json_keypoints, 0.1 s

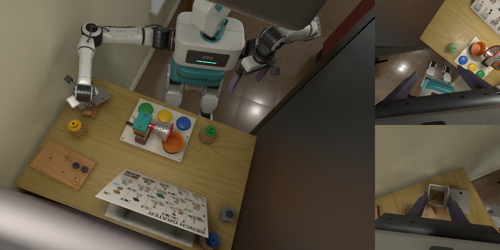R 349 -590 79, -34 -33 -88, -68 73 -1, 59. L 341 139 359, 0 0 -100, 50 -87 0, 128. Base. Camera 923 -182 1171, -41 10 -91, -5 99 13
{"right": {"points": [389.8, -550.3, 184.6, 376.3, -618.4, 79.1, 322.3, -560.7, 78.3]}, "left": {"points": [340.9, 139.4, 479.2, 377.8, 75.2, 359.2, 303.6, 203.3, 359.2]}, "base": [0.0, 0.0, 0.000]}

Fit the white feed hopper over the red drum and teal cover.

{"right": {"points": [392.9, -537.8, 224.2, 379.0, -599.0, 116.6, 329.9, -553.2, 117.9]}, "left": {"points": [340.8, 140.2, 479.1, 377.8, 76.0, 359.2, 303.6, 204.1, 359.0]}, "base": [0.1, 0.0, 0.000]}
